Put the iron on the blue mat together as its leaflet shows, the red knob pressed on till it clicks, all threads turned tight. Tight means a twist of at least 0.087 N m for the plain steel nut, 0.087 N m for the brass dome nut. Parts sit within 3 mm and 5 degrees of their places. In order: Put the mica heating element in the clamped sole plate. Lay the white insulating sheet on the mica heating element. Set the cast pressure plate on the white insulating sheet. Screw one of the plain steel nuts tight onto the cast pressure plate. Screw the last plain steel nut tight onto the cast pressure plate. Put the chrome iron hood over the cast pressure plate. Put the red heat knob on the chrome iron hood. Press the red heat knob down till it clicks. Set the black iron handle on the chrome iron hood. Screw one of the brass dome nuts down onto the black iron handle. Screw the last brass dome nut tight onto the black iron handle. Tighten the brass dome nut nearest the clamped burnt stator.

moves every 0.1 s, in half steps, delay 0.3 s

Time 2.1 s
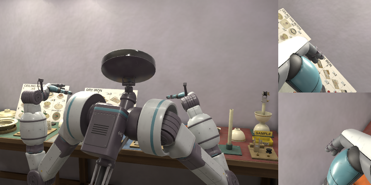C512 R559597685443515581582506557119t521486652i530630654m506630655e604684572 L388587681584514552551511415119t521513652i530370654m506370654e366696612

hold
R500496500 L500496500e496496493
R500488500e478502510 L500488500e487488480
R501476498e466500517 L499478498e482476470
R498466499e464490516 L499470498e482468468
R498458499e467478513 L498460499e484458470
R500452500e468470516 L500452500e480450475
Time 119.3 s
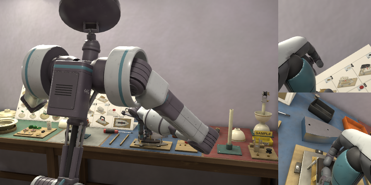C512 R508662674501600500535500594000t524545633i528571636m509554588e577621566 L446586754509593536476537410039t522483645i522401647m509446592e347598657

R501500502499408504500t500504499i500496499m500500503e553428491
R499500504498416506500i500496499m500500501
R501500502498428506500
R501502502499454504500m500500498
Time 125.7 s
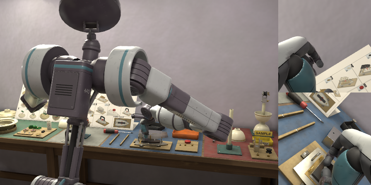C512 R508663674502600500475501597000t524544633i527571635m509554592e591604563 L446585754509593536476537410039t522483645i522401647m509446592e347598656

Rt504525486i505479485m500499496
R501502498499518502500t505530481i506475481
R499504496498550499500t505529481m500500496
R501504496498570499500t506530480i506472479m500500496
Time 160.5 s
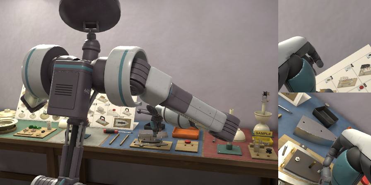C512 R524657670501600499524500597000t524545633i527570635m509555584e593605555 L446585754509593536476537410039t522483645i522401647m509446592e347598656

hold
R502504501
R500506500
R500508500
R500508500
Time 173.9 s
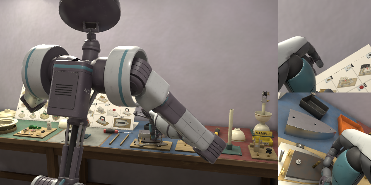C512 R524662670499600500554500584000t523545633i528570636m509554588e575628553 L446585754509593536476537410039t522483645i522401647m509446592e347598656

R501500502499402502500t500496500i500503500
R501500502501406504500t500503500i500497500m499500505
R501498504501414504500t500506500i500495500
R501498504499422504500i500495500
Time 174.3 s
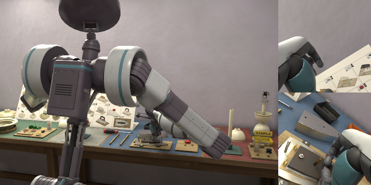C512 R524662670502600499508500600001t524542633i527574636m509554588e588615548 L446585754509593536476537410039t522483645i522401647m509446592e347598656

R499498502499438504500t501500500i500499500m500500501
R501500502499464504500t501503498i501497498m500500499
R500502500499500504500t501503498i501496498m500500498
R501500498499542502500m500500497
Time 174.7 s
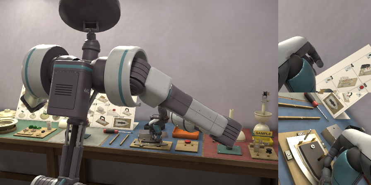C512 R524662671502600500449501586000t524545634i527570636m508554593e595604551 L446585754509593536476537410039t522483645i522401647m509446592e347598656

R499500496500568500500
R499500496501578498500t500504499
R499502498502586499500t501504498i501495497m500500499
R499502498502594499500t500503499i500496498e448566507
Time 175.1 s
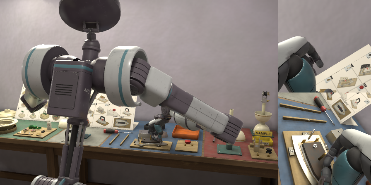C512 R524662671500600499465501594000t524546633i527570636m508554590e593607549 L446585754509593536476537410039t522483645i522401647m509446592e347598656

R499502498501602498500t500501500i500499500
R497500497501596496500t500499500i500501500m500500501
R497500497501558496500
R498500499501508496500t501499500i500502500
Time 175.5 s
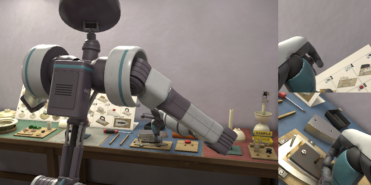C512 R524662670499600500532501595000t524545633i527570636m508554589e582621550 L446585754509593536476537410039t522483645i522401647m509446592e347598656

R501502502499454498500t500498500i500503500e542462485
R501502502498414499500t500496500i499504500m500500501
R503500503499402502500t500496500
R501500502499404502500t500501500i500498500m500500502
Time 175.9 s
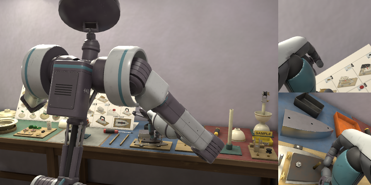C512 R524662670501600500542500591000t524544633i527572636m508554590e580624552 L446586754509593536476537410039t522483645i522401647m509446592e347598656

R501498504501412504500t500506500i500495500m500500502
R501498504500420506500
R501498502499428504500t500501500i501494500
R501498502499454504500t501503498i501496498
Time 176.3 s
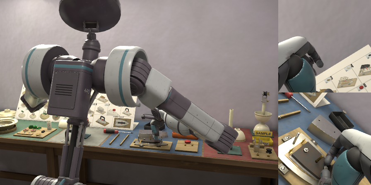C512 R524662671502600500473501596000t524543633i527572636m508554592e592609549 L446585754509593536476537410039t522483645i522401647m509446592e347598656

R499500502499484504500m500500498e506486508
R501502498499524502500t500504498i500496497
R501500498500556500500t500504499m500500497
R499500496502572501500
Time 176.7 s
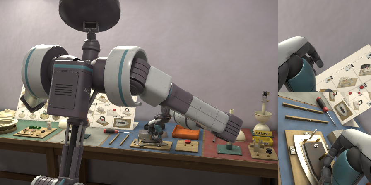C512 R524662671501600500442501581000t524545633i527570636m508554592e595602552 L446586754509593536476537410039t522483645i522401647m509446592e347598656

R499500498502580501500i501495498
R499500498502586499500
R499500498501594496500t501505498i501494496m500500499
R499500498501602498500e426576539
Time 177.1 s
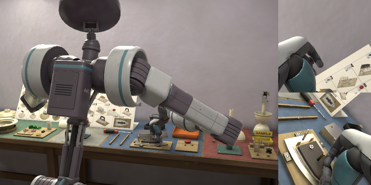C512 R524662670500600499487500599000t524546633i527570636m508554590e592610548 L446585754509593536476537410039t522483645i522401647m509446592e347598656

R496498499501584498500t501506498i501493496m500500498
R498498499501544496500
Rt502507497i502491495
hold
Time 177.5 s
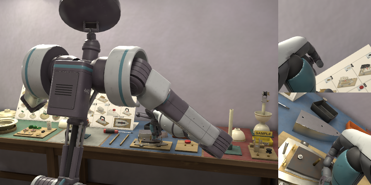C512 R524662670499600500547501588000t524546633i527570636m508554589e578625553 L446585754509593536476537410039t522483645i522401647m509446592e347598656

hold
R498500501500498500500t501504498i501495497
R498500501500488500500t499500500i499500500
R499500504498452499500t500499500i500501500
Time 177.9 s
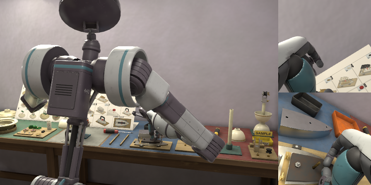C512 R524662669500600500557500582000t524546633i527570636m508554588e577626554 L446585754509593536476537410039t522483645i522401647m509446592e347598656

R499500504498414499500i500501500e568434468
R501502502499402502500t500499500i500502500
R503500503501404504500t501501500i500497499m500500505
R503500503499412504500t501504499i501495498m500500504
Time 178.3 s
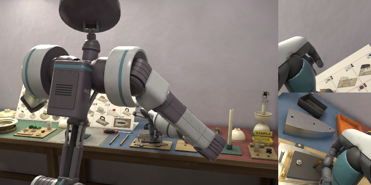C512 R523662670502600499526500597000t523545633i527571636m508554588e584619551 L446585754509593536476537410039t522483645i522401647m509446592e347598656

R501500502499420504500m500500502
R501500502499428504500i501496498
R501500502501450504500t500504498i500495497m500500498
Ri501494497
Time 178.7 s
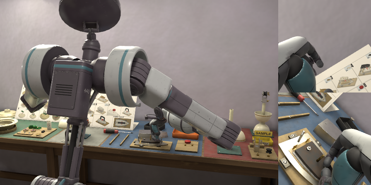C512 R524662671502600500461501592000t524545633i527570636m508554591e594605550 L446585754509593536476537410039t522483645i522401647m509446592e347598656

R500502500499518502500t500505498m500500498e489524488
R501502498499554502500e478548475
R501502496500572500500t501507497i501494497
R499502496501582498500
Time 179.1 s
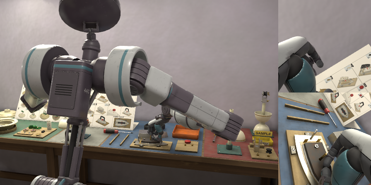C512 R524662671501600500447500585000t524545633i528569636m508554589e595604551 L446585754509593536476537410039t522483645i522401647m509446592e347598656

R499502496501588498500t501508497i501493496m500500499
R497502495501596498500t500504498i500496498
R497502497501604498500t500499500i501500500m500500501
R497502497501584496500i500501500m500500501
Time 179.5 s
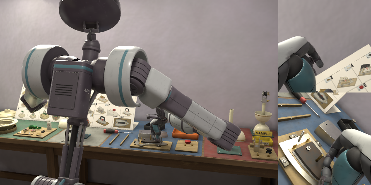C512 R524662670500600499494501600000t524545633i527569636m508554588e588616547 L446585754509593536476537410039t522483645i522401647m509446592e347598656

R496502499501540496500t500499500
R498500499499484498500t500498500i499501500e515484498
R502502501499432498500t500498500i500502500
R503500503500406500500t500496500i500504500
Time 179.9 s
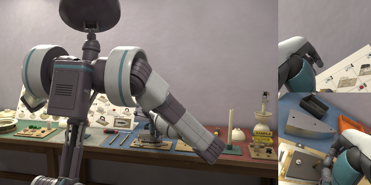C512 R524662670499600500554500584000t524545633i528570636m508554589e574629552 L446585754509593536476537410039t522483645i522401647m509446592e347598656

R502502501499402502500t501498500i500505500m500500501e572422475
R501498502499408504500t500504500i500496499m500500504
R501498504499416504500t500506500
R501500504501420504500t500506500
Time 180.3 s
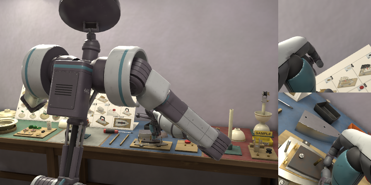C512 R524662670502600499499501600003t524541633i527574636m508554589e587616548 L446585754509593536476537410039t522483645i522401647m509446592e347598656

R501498504501436504500t501500500i500499500
R501500502499466504500t501503498i501497498m500500499
R500502500499502504500t501504498m500500498
R501500498499540502500t500504498
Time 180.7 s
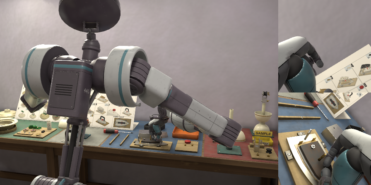C512 R524662671502600501449501586000t524545634i527570636m509554593e594605551 L446585754509593536476537410039t522483645i522401647m509446592e347598656

R501500496500566500500m500500498
R499500496500578500500i500496498
R499500498501586498500m500500498
R499500498501592498500i501496498m500500499e447568509
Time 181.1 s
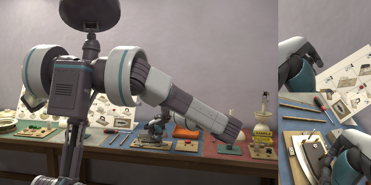C512 R524662671501600499465501594000t524546633i528570635m509554591e593608548 L446585754509593536476537410039t522483645i522401647m509446592e347598656

R499500498503602497500t500501500i500499500m500500501
R497500497501598496500t500499500i500501500m500500501e422572539
R496500499501558496500
R498500501499508496500t500499500i500502500
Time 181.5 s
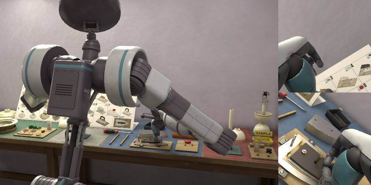C512 R524662670499600500532501595000t524546633i527570635m509554589e582622550 L446585754509593536476537410039t522483645i522401647m509446592e347598656

R502502501499452498500t500498500i500502500
R504502501500414500500t501496500i500504500m500500501e572434467
R504500501499402502500
R501498502499404502500t501501500i500499500m500500503
